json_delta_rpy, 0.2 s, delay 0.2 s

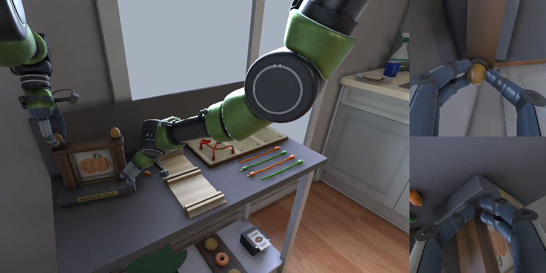R 584 15 47, 39 48 -79, -60 78 17, 6, tips 0 -12 145, 12 11 146, -12 11 146. L 662 176 196, 16 -4 -99, -96 24 -17, 17, tips 0 18 144, 12 -17 147, -12 -16 146. Base. Camera -40 125 518, 75 -46 -48, -52 -85 1

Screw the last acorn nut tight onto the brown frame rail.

{"right": {"grip": 0.06}, "left": {"position": {"x": 0.8, "y": 0.2, "z": -0.1}, "rotation": {"roll": 0.1, "pitch": 0.2, "yaw": -25.5}, "grip": 0.01}}
